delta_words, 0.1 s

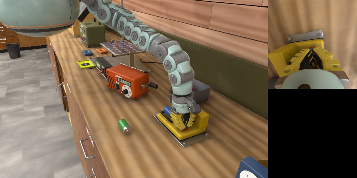R 178 447 592, 13 99 -7, -91 9 -41, 0. Camera 499, 0 46 89, 100 0 0

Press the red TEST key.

R left 13 up 26 near 4 tipaway 0 open 40
